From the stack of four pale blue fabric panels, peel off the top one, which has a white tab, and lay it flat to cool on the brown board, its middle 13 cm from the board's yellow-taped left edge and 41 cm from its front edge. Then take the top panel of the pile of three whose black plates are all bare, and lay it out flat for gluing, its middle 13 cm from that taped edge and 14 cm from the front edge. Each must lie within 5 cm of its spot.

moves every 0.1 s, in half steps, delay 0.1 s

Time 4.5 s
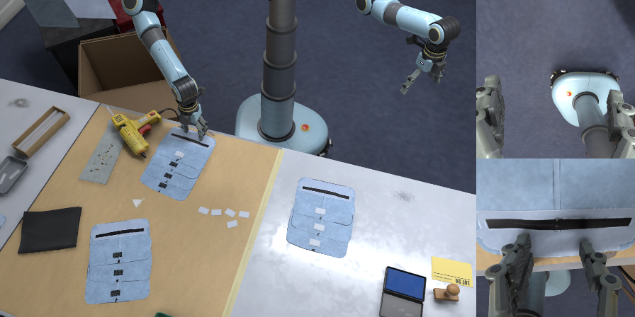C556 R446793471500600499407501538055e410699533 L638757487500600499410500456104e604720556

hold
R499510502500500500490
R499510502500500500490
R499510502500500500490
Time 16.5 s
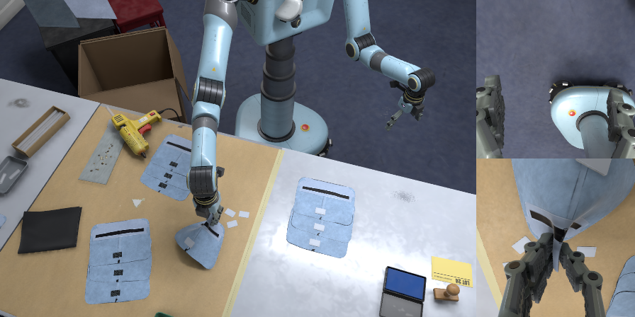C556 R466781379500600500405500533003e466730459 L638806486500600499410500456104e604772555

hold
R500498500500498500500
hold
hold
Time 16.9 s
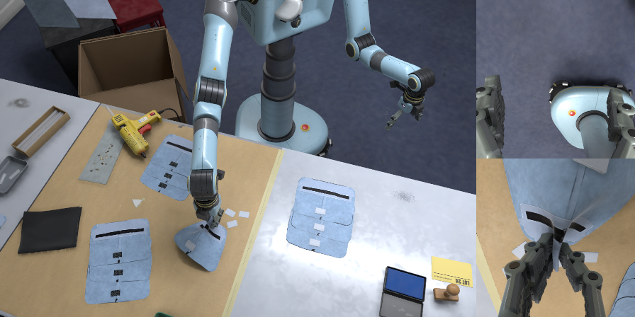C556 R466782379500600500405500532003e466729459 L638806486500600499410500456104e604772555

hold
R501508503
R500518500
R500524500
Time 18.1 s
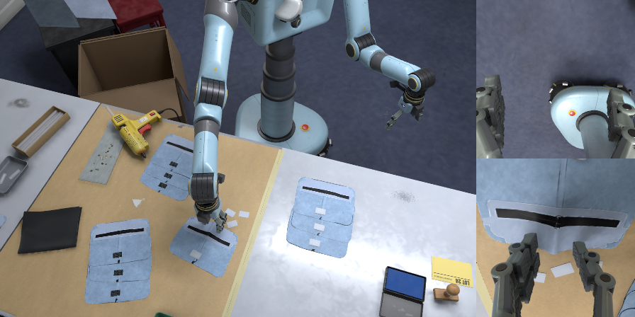C556 R466788379500600500405500532040e467731459 L638806486500600499410500456104e604772555

R480500498502500501500
R464504495
R461514496
R473526498
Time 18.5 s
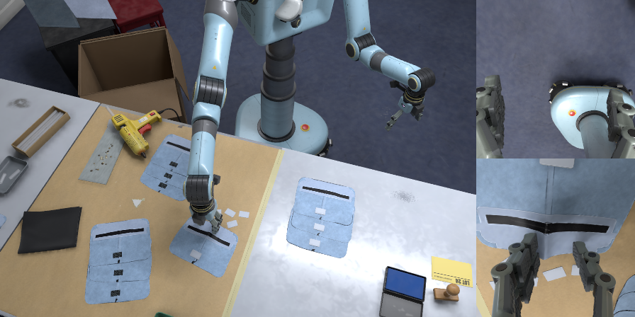C556 R461788378500600501405500532040e466728458 L638806486500600499410500456104e604772555

R487530499499502502500
R497524498
R500516500
hold
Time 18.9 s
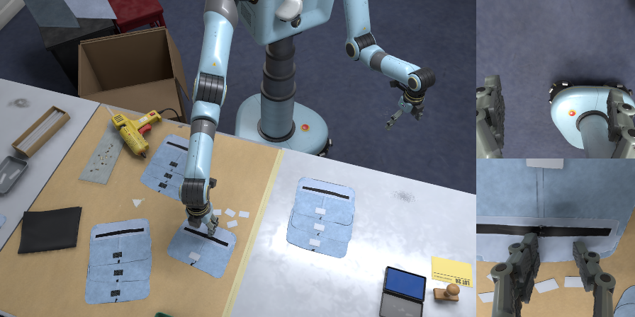C556 R459792378500600500405500533041e467723456 L638806487500600499410500456104e604772555

hold
R499512502502500501513
R497492501496500502500
R498468499494500503500
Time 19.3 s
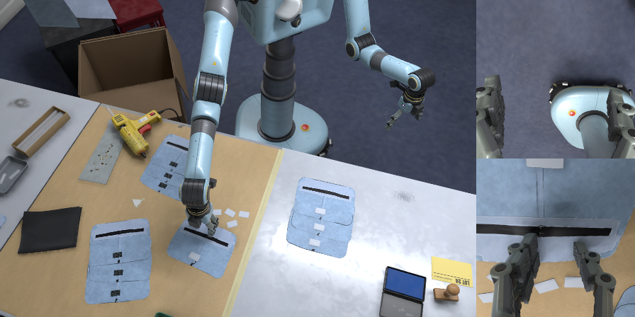C556 R459792378500600500405500533045e467722456 L638806487500600499410500456104e604772555

R496436502491498504500
R492404502494496503500 L501498503
R483392502497492501500
R466388499498486499500
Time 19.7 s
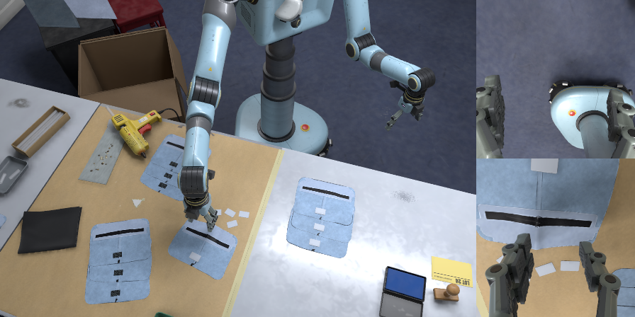C556 R457776378497600494405499530054e460730460 L638806486500600499410500456104e604772555

R451396501497482501500
R429412502495480501500
R413432502493480500500
R397454502490478501500
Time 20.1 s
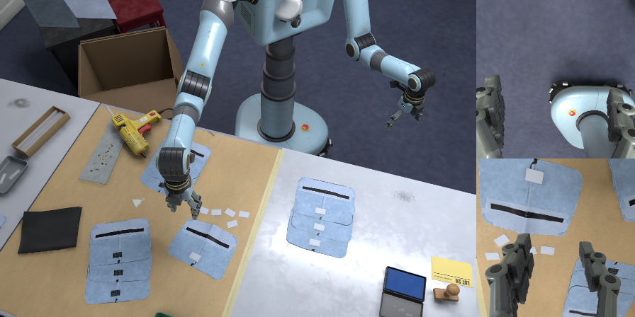C556 R444758378498600490401500517054e452723460 L638806486500600499410500456104e604772555

R387472503487476502500
R383484501485476503500
R382492500481478501500
R382494500479480500500
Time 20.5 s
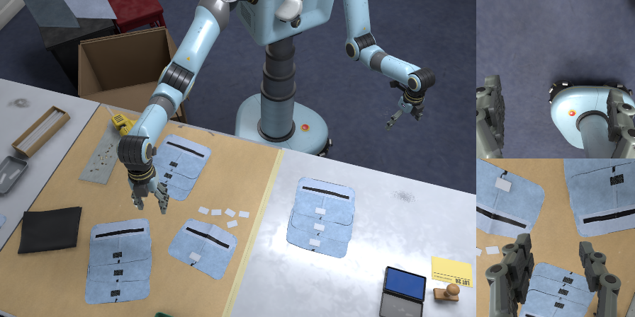C556 R424754378499598482400500502054e442719463 L638806486500600499410500456104e604772555

R383492501477482500500
R388492501477484500500
R401494500481488501500
R425494498
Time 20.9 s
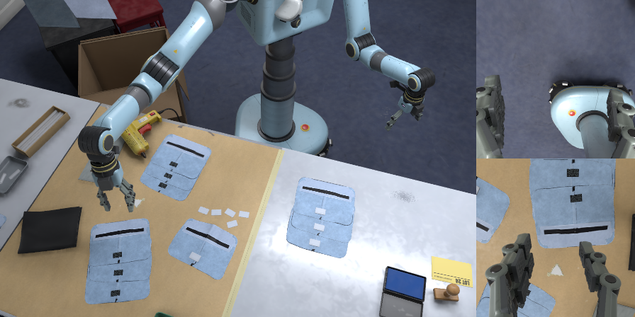C556 R401753378503595468401500490054e430714469 L638806486500600499410500456104e604772555

R456498500496500500500
R484498500
hold
hold
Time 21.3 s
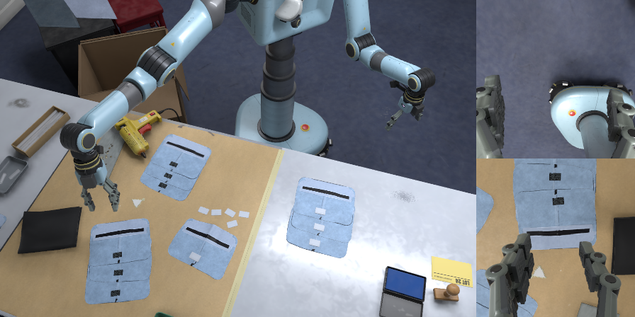C556 R392752378504593465401500489054e429707467 L638806486500600499410500456104e604772555

hold
R500500500
hold
R500506500 L500506500
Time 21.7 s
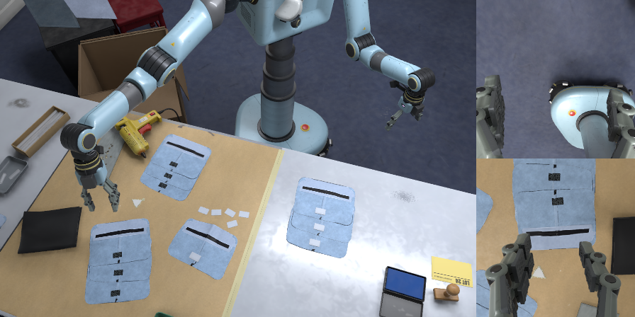C556 R392752378503593465401499489054e430707467 L638806486500600499410500456104e604772555

R502518501e501516498 L499518502e500518500
R502532501502500501500e499538497 L499534502e500536500
R500546500e497554498 L499548502e500550500
R500554500e495558501 L500554500e500550500
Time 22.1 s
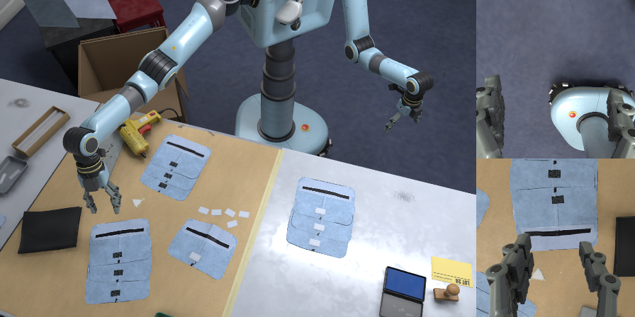C556 R392757378503594465401499489054e430710467 L638811487500600500410500456104e604775556

R500550500e495556501 L501550503e500548500
R499544502e494554503 L501546503e501546498
R499540502e495552501 L500542500502500501500e501546498
R499544502e494552503 L500544500e502546497
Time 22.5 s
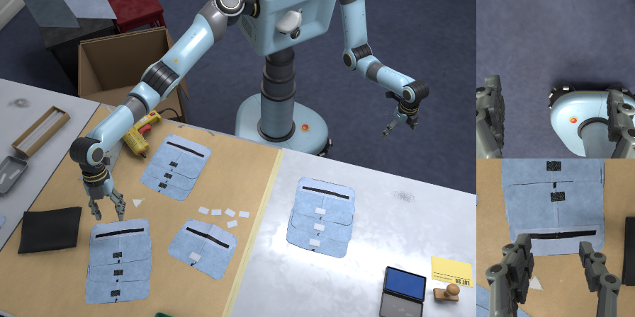C556 R392768378503594465401499489054e429722467 L638822487500600500410500456104e604785556

R500540500e495550501 L500540500e501548498
R500542500e495552501 L500542500e500550500
R502542501e492552502 L500544500e500550500
R499542502e491552504 L499544502e500550500
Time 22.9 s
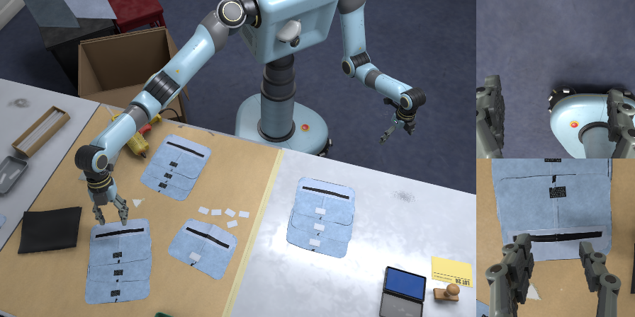C556 R392778378503594466401499489054e427735468 L638832487500600500410500456104e604798555

R499540502e491550504 L500540500e501550498
R500542500e491550504 L500540500e501550498
R500538500e491548504 L500538500498500499500e501550498
R499526502e489542503 L501526498e502546497
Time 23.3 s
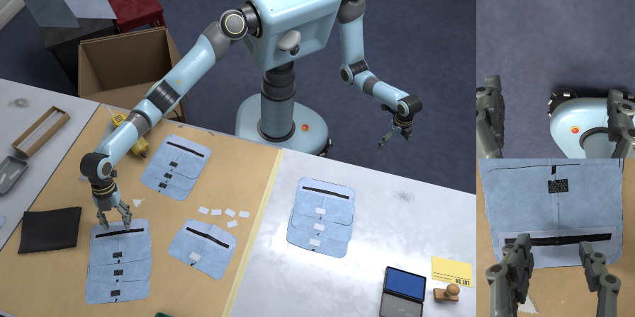C556 R392786378503594465401499489054e425743468 L638839487500600500410500456104e605805555

Le503528495
hold
R500496500498500499500
hold
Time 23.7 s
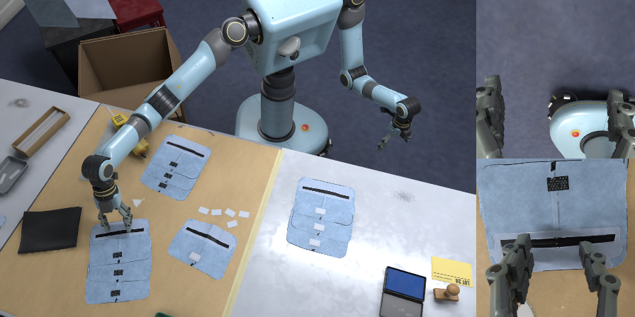C556 R392787378503594465401499489054e424748469 L638841486500600499410500456104e605811554

hold
hold
R496506507506500497500
R490510513513500494500
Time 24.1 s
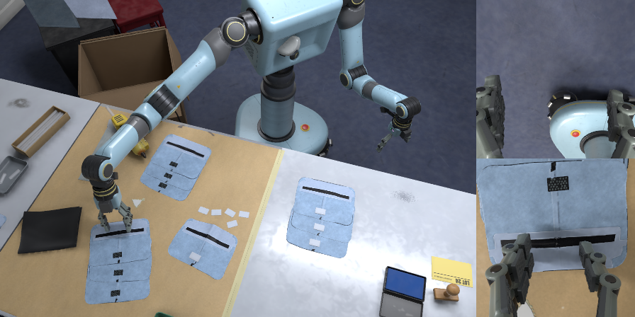C556 R392788378503594465401499489054e424748469 L638841486500600499410500456104e605811554

R495512513518498492500
R505514512515496495500
R513514505508496498500e523460476
R502518504e510492492
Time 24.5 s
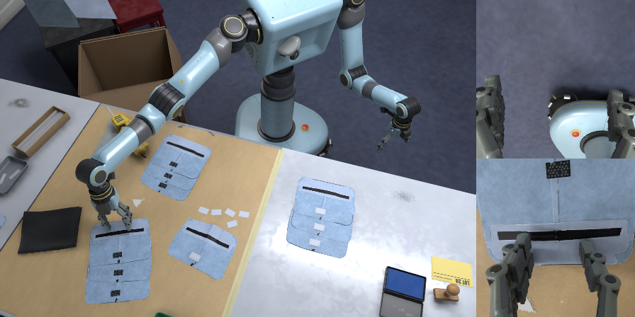C556 R392790380508596475401505488054e431738461 L638842486500600499410500456104e605811554

R503516499e505502496
R499512502e499512502
hold
hold
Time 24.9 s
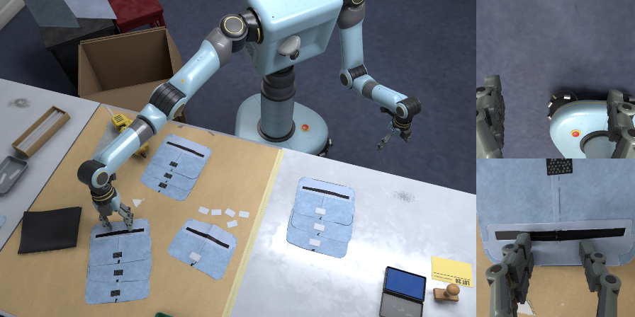C556 R392792380508596475401505488054e432738460 L638842487500600499410500456104e605811554

hold
R500512500501500498490
R500512500501500498490 L500498500
R500512500500500500490e499506497
R500514500502500501490
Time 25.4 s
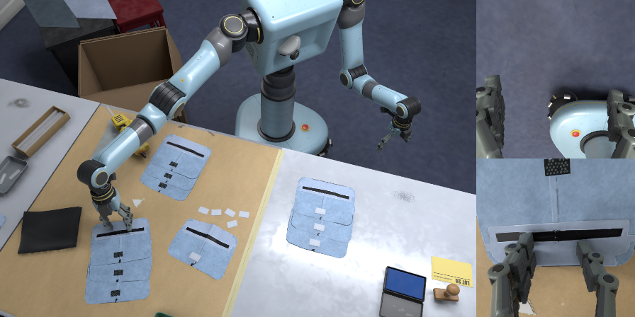C556 R392792380509596475401506488045e432736460 L638842487500600499410500456104e605811554

R498514499502500501490
R498514499500500500490
R497514498499500502490
R497514498499500502490
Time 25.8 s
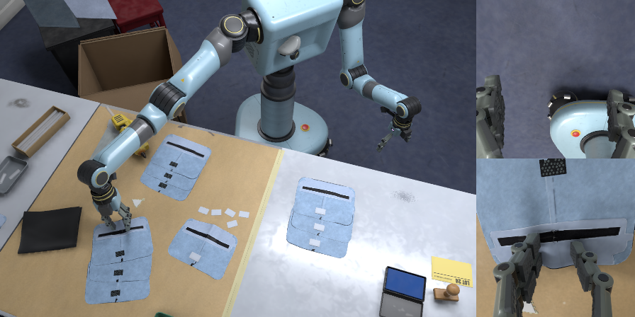C556 R392791381509596475401506488031e432737460 L639842487500600499410500456104e605811554

R495514497501500503490
R495514497499500502490
hold
hold
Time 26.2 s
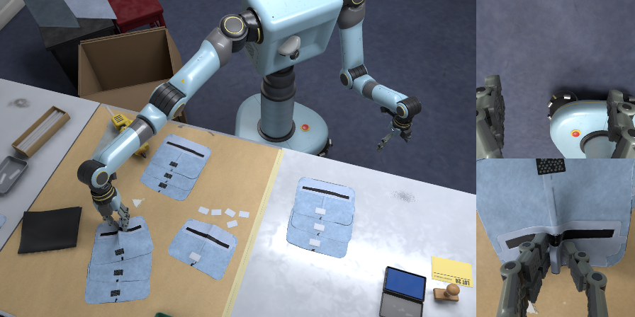C556 R392792381509596475401506488013e432738460 L639842487500600499410500456104e605811554

hold
hold
hold
hold
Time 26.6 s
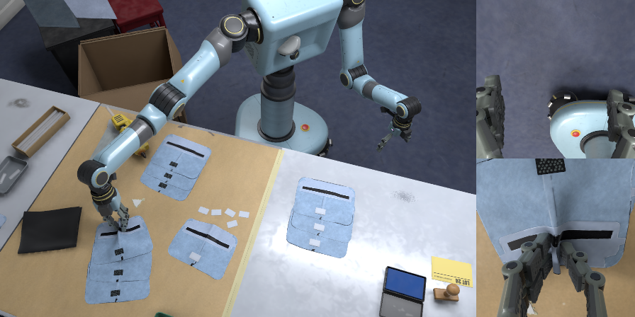C556 R392792380509596475401506488011e432738460 L639842487500600499410500456104e605811554

R498512499
hold
hold
hold
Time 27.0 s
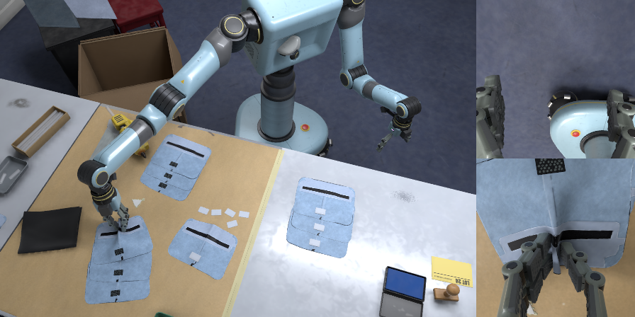C556 R392792380508596475401505488011e432739461 L639842487500600499410500456104e605811554

hold
hold
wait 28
R498508499500500500493
R498502499500500500493
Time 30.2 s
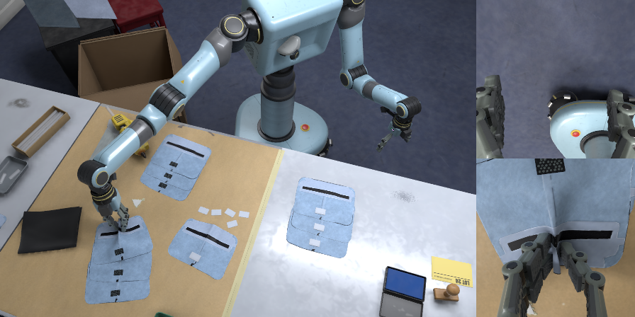C556 R392792380508596475401505488011e432739461 L639842487500600499410500456104e605811554

R498494499500500500494
R498490499
R500484500
R500476500
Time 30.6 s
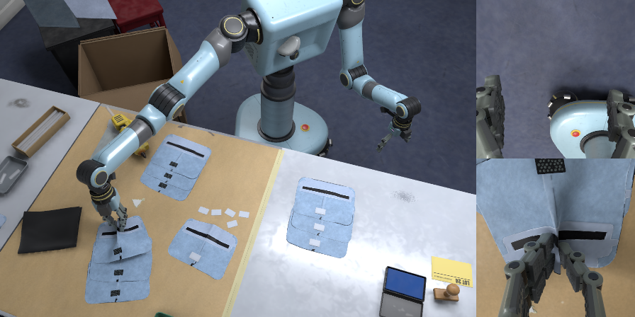C556 R392791380508596475401506488004e431738461 L638841486500600499410500456104e605811554

R500462500
R503444502 L500500500
R508434507
R520440514
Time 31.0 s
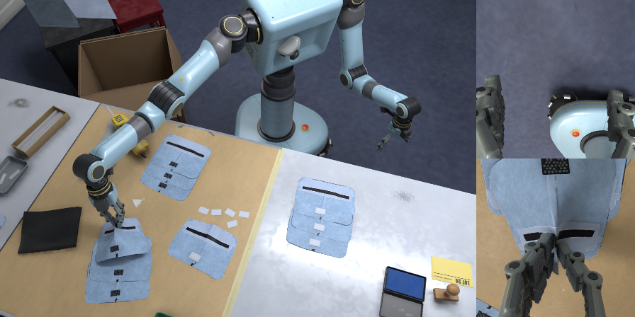C556 R392780381508596475401505488003e431737461 L638842486500600499410500456104e605811554

R532452521
R539466525
R539476525
R531486518
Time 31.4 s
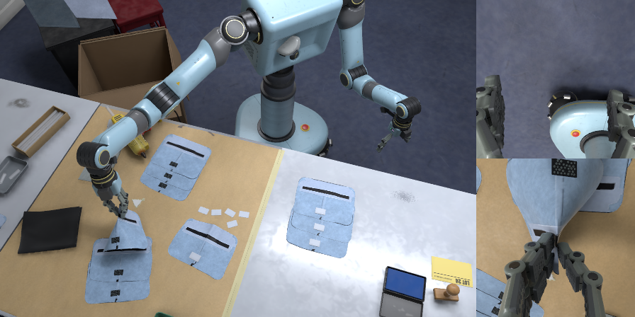C556 R398773384507596475401505488003e425743467 L638841486500600499410500456104e605811554

R517494510
hold
hold
hold
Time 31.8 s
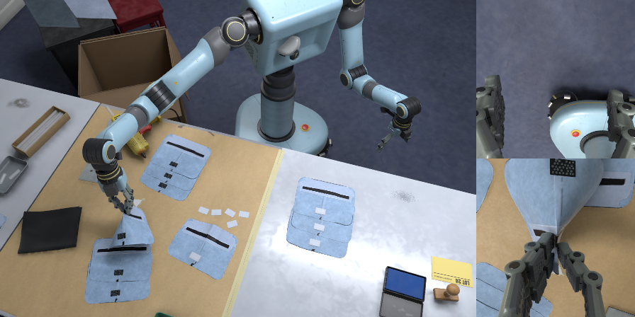C556 R401772386508596475401505488003e421745471 L639841486500600499410500456104e605811554

hold
hold
R500496500 L500498500
R499490502e503492499 L500490500e500492500
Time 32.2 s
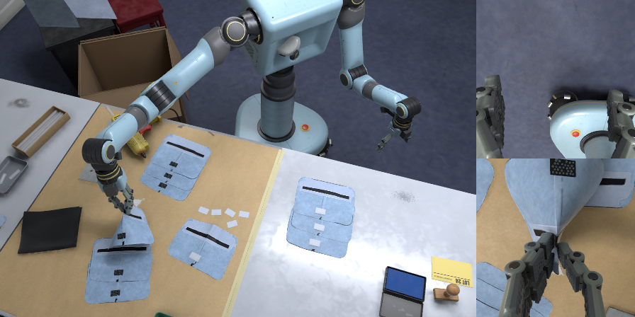C556 R401772386508596475401506488003e421745471 L638841486500600499410500456104e605811554

R501480503e503482499 L500480500e499480502
R501470503e504472500 L500470500e499468502
R499462502e505464499 L500464500e499460502
R500456500e508458498 L500454500498500499500e499454502
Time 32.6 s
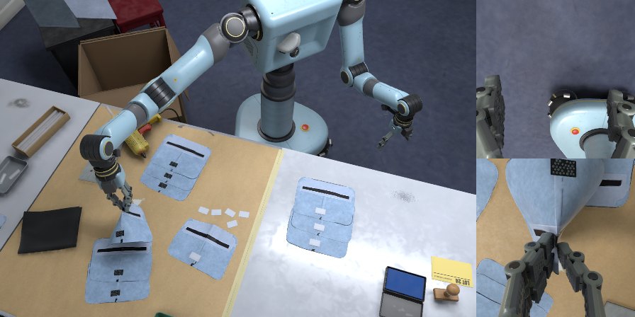C556 R401767386509596475401506488003e422741471 L639837486500600499410500456104e605807554

R500448500e509452496 L500446500e499450502
R500442500e510448494 L500444500e500448500
R500446500e509450496 L500448500e501448498
R500452500e508452498 L499454502e500450500
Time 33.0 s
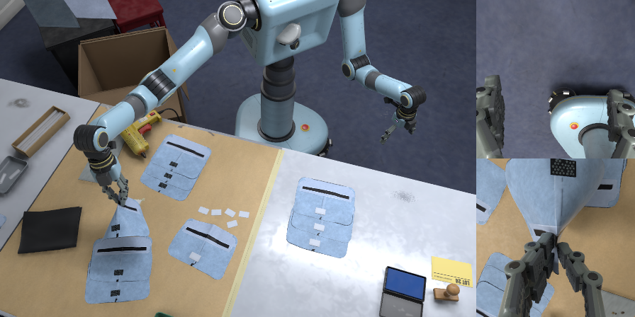C556 R401756386509596475401506488003e424732470 L639826486501600498410500456104e605798554

R499456502e504454500 L501456503e501452503
R502454501e504454500 L501454503e501452503
R502452501e505452499 L500454500e500450500
R500456500e504452500 L500456500e499450502
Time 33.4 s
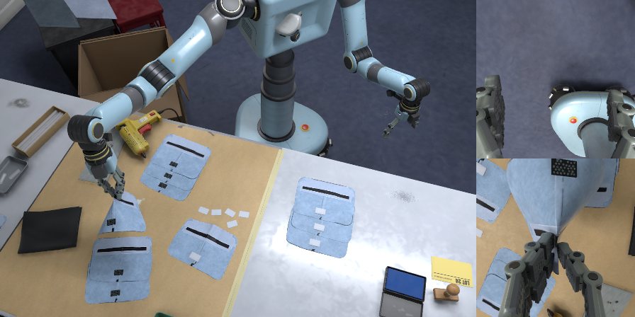C556 R401747386509596475401506488003e425722469 L639817486501600499410500456104e605788555

R497456501e504450500 L500456500e499450502
R500454500e505450499 L499452502e499450502
R500452500e504450500 L500454500e500450500
R502452501e504450500 L500454500e500450500
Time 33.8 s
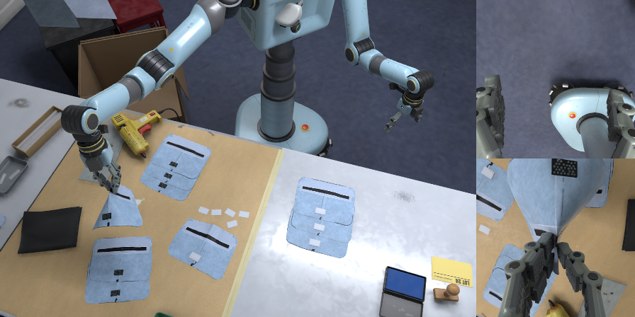C556 R401738386509596475401506488003e426712469 L638807486501600499410500456104e605777555

R500456500e504452500 L500456500e501450503
R500454500e504450500 L499454502e499450502
R500454500e504450500 L499454502e500450500
R500452500e504450500 L499452502e500450500
